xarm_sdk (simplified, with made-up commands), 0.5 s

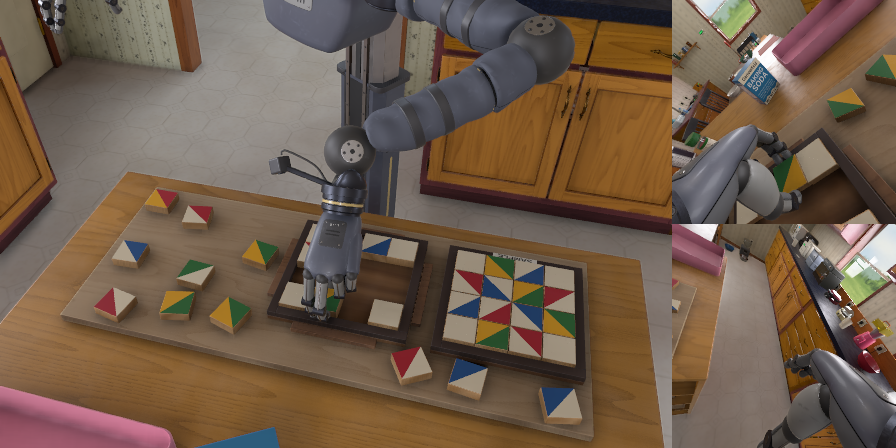R 484 -157 263, 0 0 -100, 100 0 0, 96, tips 15 -12 123, 21 106 124, 4 106 125, -13 107 122, -28 104 102. L 483 508 48, -1 4 -100, -84 -54 -1, 43, tips 15 -17 125, 24 -74 126, 6 -74 125, -10 -43 56, -22 -42 51. Base. Camera 873 974 754, -49 -55 -68, -75 67 0
right.set_servo_cartesian([483.9, -157.5, 263.3, -180.0, 0.0, 89.9])
right.set_gripper_position(850)
right.move_thumb(14.9, -12.0, 123.1)
right.move_index(21.1, 105.6, 124.2)
right.move_middle(3.9, 106.3, 125.3)
right.move_ring(-12.5, 106.7, 121.6)
right.move_little(-28.2, 104.3, 102.2)
left.set_servo_cartesian([483.5, 507.9, 47.9, -179.2, 2.0, -57.4])
left.set_gripper_position(377)
left.move_thumb(14.9, -16.5, 124.5)
left.move_index(23.7, -74.2, 125.6)
left.move_middle(6.0, -74.1, 125.3)
left.move_ring(-10.0, -42.5, 56.0)
left.move_little(-21.8, -41.5, 51.0)
base.move(0.0, 0.0, 0.0)

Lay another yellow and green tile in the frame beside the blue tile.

right.set_servo_cartesian([484.2, -157.5, 263.1, -180.0, 0.0, 89.9])
left.set_servo_cartesian([484.2, 507.8, 47.4, -179.2, 2.0, -57.5])
left.set_gripper_position(489)
left.move_thumb(14.7, -11.5, 124.4)
left.move_index(23.6, -81.9, 125.6)
left.move_middle(6.1, -81.3, 125.3)
left.move_ring(-10.0, -41.5, 60.0)
left.move_little(-21.8, -40.6, 54.0)
